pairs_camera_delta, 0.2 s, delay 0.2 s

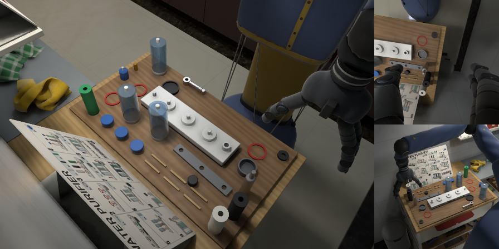R 255 27 598, -4 58 82, 80 51 -32, 152, tips 0 -92 177, 15 90 178, -15 90 178. Camera 760, 4 -58 -82

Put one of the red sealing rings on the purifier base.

position x=+0 y=-1 z=+1 grip=-10 thumb thumb_x=+0 thumb_y=+11 thumb_z=+0 index index_x=+0 index_y=-11 index_z=+0 middle middle_x=+0 middle_y=-11 middle_z=+0
